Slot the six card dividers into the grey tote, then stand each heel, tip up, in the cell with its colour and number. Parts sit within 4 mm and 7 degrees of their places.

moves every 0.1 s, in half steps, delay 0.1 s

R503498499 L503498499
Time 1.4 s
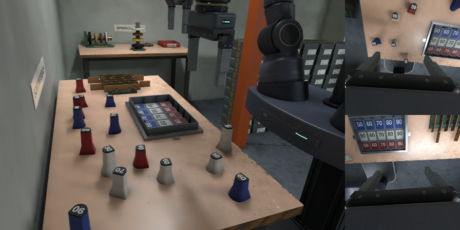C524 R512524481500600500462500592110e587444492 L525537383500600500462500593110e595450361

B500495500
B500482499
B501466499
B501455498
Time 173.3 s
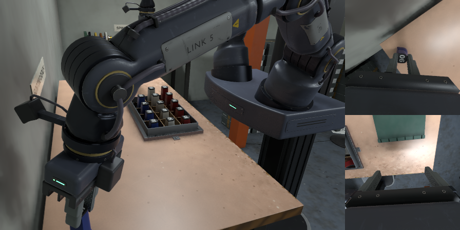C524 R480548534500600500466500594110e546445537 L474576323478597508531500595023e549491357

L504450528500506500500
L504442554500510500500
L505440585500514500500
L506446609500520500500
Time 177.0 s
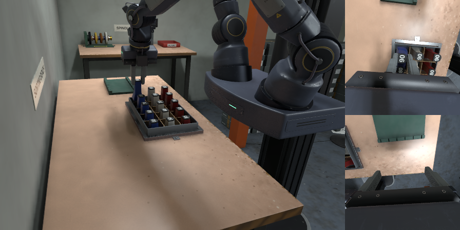C524 R480548534500600500466500594110e546445537 L479568466492597522594500534023e535469411

L503532499
L503526499
L503516499
L503506499500500500510
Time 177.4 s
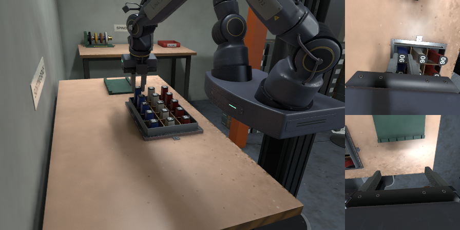C524 R480548534500600500466500594110e546445537 L479575466492597522594500534023e532472412

hold
hold
hold
hold
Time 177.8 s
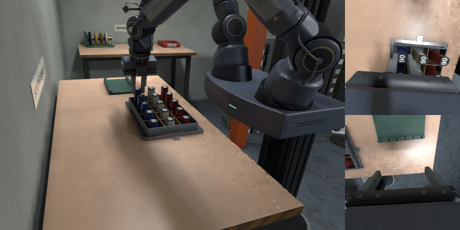C524 R480548534500600500466500594110e546445537 L479576466492597522594500534032e532472412

hold
L500496500
L500490500
L503470499500500500540
L503444497500500500540
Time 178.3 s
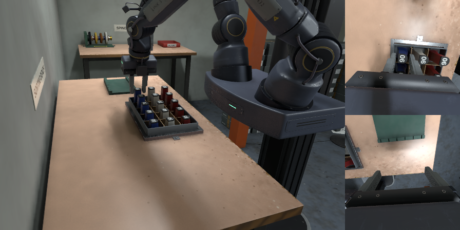C524 R480548534500600500466500594110e546445537 L479575466492597522594500534033e532472412

L509422490500500500540
L520410477498500499540
L535412456496500499540
L551426432494500498540
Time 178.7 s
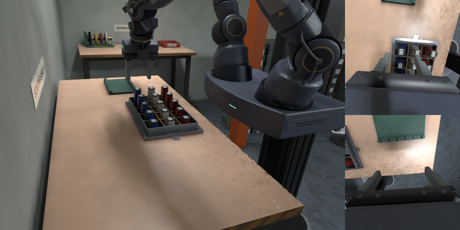C524 R480548534500600500466500594110e546445537 L481560464492597522594500534068e539464409

L562448415492500498532
L569472406493500496500
L570490404491500495500
L570498404491500495500
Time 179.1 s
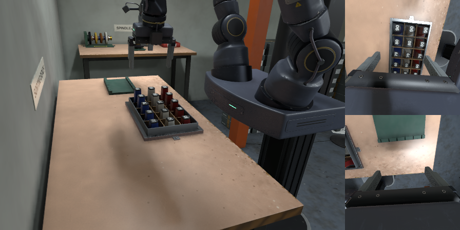C524 R480548534500600500466500594110e545445537 L493548447494598517594500535110e555454398

L572500405490502497500
L572500403490500497500
L572500405491500495500
L570500404491500495500
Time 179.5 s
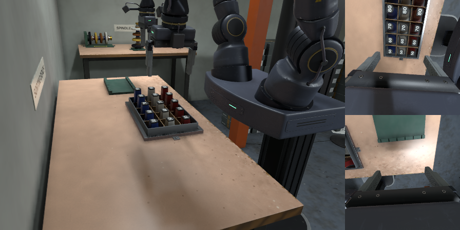C524 R480548534500600500466500594110e545445537 L508548426496599510594501534110e570449390

L570500403490500497500
L569498406492500498500
L565498413493500496500
L557500426493500496500
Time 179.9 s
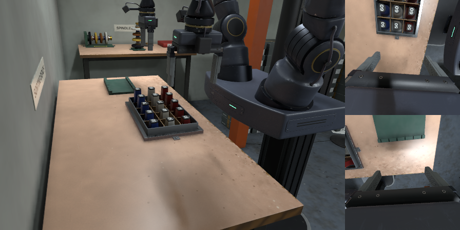C524 R480548534500600500466500594110e545445537 L523548406498600504594500534110e587446386

L540500445494500498500
L525500468496500499500
L510498487
L504498495498500499500
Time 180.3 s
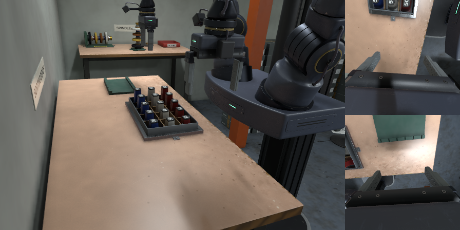C524 R481548534500600500466500594110e545445537 L532548394500600501594500534110e596445386

L502498501
hold
hold
hold
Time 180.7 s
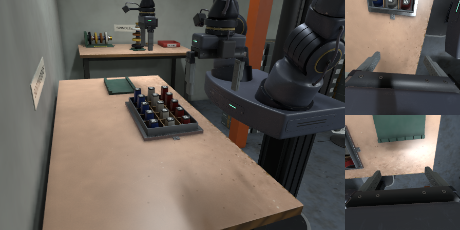C524 R480548534500600500466500594110e545445537 L532548393500600500594500534110e597445387

hold
hold
hold
hold
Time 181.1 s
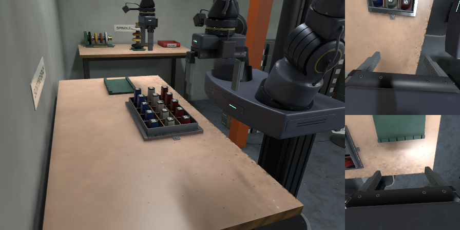C524 R480548534500600500466500594110e545445537 L532548393500600500594500534110e597445386

hold
hold
hold
hold
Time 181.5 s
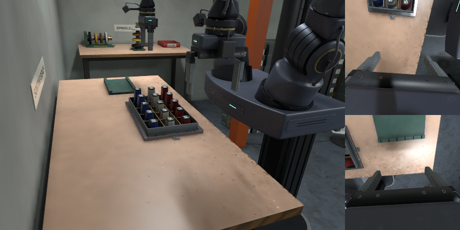C524 R480548534500600500466500594110e545445537 L532548393500600500594500534110e597445386

done
